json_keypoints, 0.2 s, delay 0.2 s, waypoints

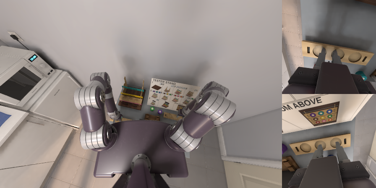R 269 -374 45, 1 -1 -100, -23 -97 1, 44. L 244 210 33, 0 0 -100, -22 -98 0, 25. Base. Head 0 60. Camera 9 0 926, 50 0 -87, 0 -100 0
{"right": {"points": [268.7, -373.6, 164.6, 276.7, -343.2, 44.4, 262.2, -405.7, 44.8]}, "left": {"points": [243.7, 210.3, 152.8, 238.7, 188.3, 32.8, 248.7, 232.2, 32.8]}, "base": [0.0, 0.0, 0.000], "head": [0.001, 1.047]}

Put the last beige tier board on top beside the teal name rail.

{"right": {"points": [268.8, -375.1, 164.3, 276.4, -344.1, 44.2, 262.7, -406.8, 44.4]}, "left": {"points": [327.0, 180.9, 198.7, 322.5, 163.9, 78.7, 330.3, 198.2, 78.7]}, "base": [0.2, 0.1, 0.001]}
